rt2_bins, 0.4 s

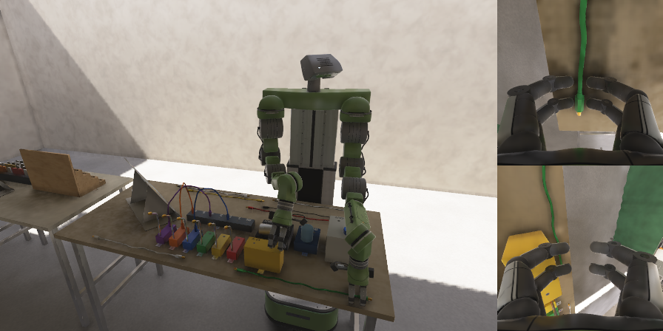R 614 -47 140, 52 -8 -85, 85 -1 52, 26, tips 18 -21 130, 18 21 131, -18 21 130, -18 -21 131. L 622 245 1, 0 6 -100, -100 2 0, 16, tips 18 15 131, 18 -17 130, -18 -17 131, -18 17 130. Base. Camera 1449 133 827, -88 -29 -38, -30 95 -3

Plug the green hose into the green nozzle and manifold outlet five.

0 128 128 128 128 128 128 202 128 128 128 128 128 128 128 128 128 128 128 128 128 128 127 128 128 128 243 128 125 128 128 133 128 128 133 128 128 123 128 128 128 128
